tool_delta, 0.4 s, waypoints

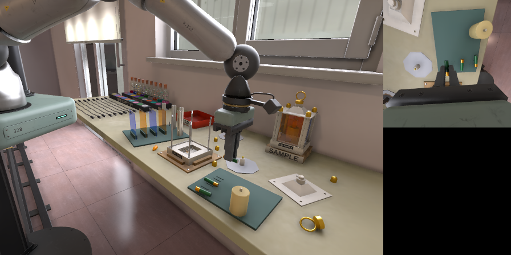R 110 234 470, 0 100 0, -66 0 -75, 8. Base. Camera 1052, 2 33 94, 100 -5 0

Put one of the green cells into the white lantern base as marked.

R477493452504501452492 B500500500
